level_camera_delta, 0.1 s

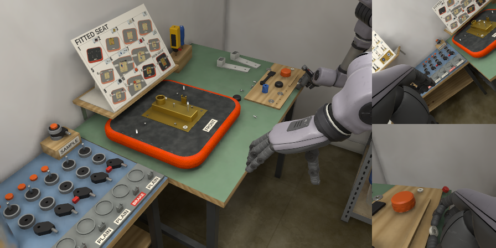R 512 900 1424, -49 79 37, 57 -4 82, 6, tips 16 30 108, 22 60 109, 5 44 72, -11 40 64, -27 38 58. L 178 494 478, -4 100 -8, 87 0 -49, 96, tips 15 12 123, 26 -105 124, 5 -106 125, -16 -106 122, -40 -102 103. Base. Camera 893, -2 62 79, 100 3 0

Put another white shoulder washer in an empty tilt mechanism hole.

R500496500500500500499t500501500i500499500m500500500r500500500l500500500 L500500500t500500500i500500500m500500500l500500500 B500500500
